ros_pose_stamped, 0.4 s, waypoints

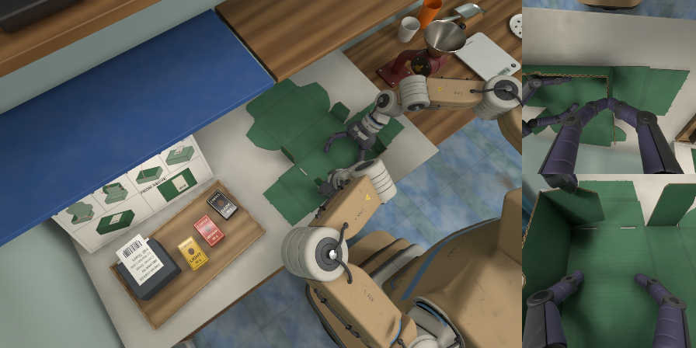R 486 20 867, -1 62 -78, 100 3 0, 76, tips 0 -46 146, 0 46 146. L 429 124 933, 32 -10 -94, -10 98 -14, 0, tips 0 4 146, 0 -6 146. Base. Camera 249 485 1874, 31 -22 -93, -57 -82 0
right_pose: {position: {x: 0.4861, y: 0.0198, z: 0.8672}, orientation: {x: -0.658, y: -0.677, z: -0.231, w: 0.235}}
right_gripper: {position: 0.0755}
right_thumb: {thumb_x: 0.0000, thumb_y: -0.0458, thumb_z: 0.1456}
right_index: {index_x: 0.0000, index_y: 0.0463, index_z: 0.1457}
left_pose: {position: {x: 0.4294, y: 0.1240, z: 0.9333}, orientation: {x: -0.062, y: 0.984, z: -0.061, w: 0.158}}
left_gripper: {position: 0.0000}
left_thumb: {thumb_x: 0.0000, thumb_y: 0.0041, thumb_z: 0.1457}
left_index: {index_x: 0.0000, index_y: -0.0064, index_z: 0.1464}
base: {forward: 0.0000, left: 0.0000, turn_left: 0.000}

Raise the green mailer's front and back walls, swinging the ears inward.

right_pose: {position: {x: 0.4841, y: 0.0206, z: 0.8553}, orientation: {x: -0.661, y: -0.677, z: -0.225, w: 0.232}}
right_gripper: {position: 0.0779}
right_thumb: {thumb_x: 0.0000, thumb_y: -0.0470, thumb_z: 0.1456}
right_index: {index_x: 0.0000, index_y: 0.0464, index_z: 0.1467}
left_pose: {position: {x: 0.4369, y: 0.1247, z: 0.9304}, orientation: {x: -0.063, y: 0.982, z: -0.060, w: 0.165}}
left_gripper: {position: 0.0006}
left_thumb: {thumb_x: 0.0000, thumb_y: -0.0019, thumb_z: 0.1437}
left_index: {index_x: 0.0000, index_y: 0.0040, index_z: 0.1424}
base: {forward: 0.0000, left: -0.0001, turn_left: 0.000}
